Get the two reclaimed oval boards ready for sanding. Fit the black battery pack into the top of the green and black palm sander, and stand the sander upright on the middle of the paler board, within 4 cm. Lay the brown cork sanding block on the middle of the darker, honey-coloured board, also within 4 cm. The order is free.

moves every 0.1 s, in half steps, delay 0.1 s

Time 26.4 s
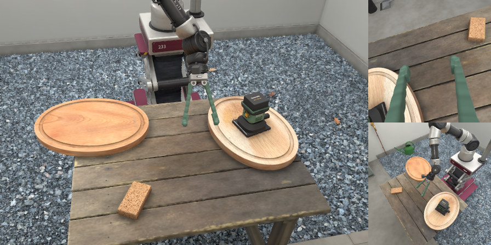C540 R511677450503574433400500496086e462561529

R415522436497524499500
R415522436497524499500
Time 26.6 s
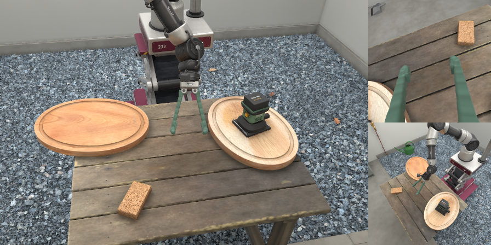C540 R504679444498574433400500502086e461562529

R413522437498522501500
R415524436498520501500e502562470
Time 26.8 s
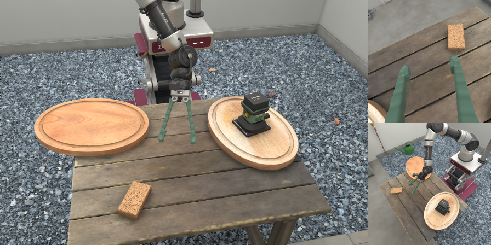C540 R494682437492574433401500511086e459566527

R417526435498520501497e505570466
R421530435498520501500e511574465
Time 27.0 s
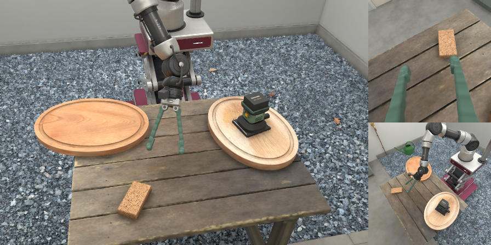C540 R485685429487574434402500519086e458570525

R428532436498518501500e516582462
R441538443498514501500
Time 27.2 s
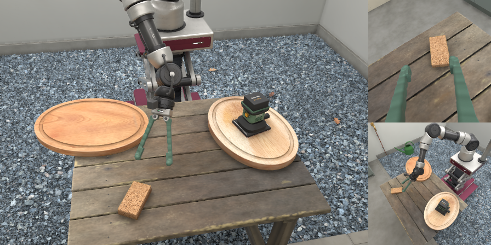C540 R477688422482574435404500526083e458575523

R453536452498512501500
R474528468497508499500
